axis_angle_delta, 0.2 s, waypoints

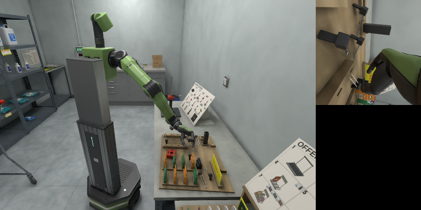R -42 -712 916, -78 -36 -51, 39 -92 6, 20, tips 15 22 125, 15 71 126, 6 44 74, -10 40 66. Base. Camera -880 -850 1579, 84 36 -42, 40 -92 1

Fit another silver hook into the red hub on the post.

position: 0.1 0.1 -0.8; rotation: 0.78 -0.63 -0.03 1.6; gripper: 2.0; thumb: 0.0 0.0 0.0; index: 0.0 0.0 0.0; middle: 0.0 0.0 0.0; ring: 0.0 0.0 0.0
base: 0.0 0.0 0.0
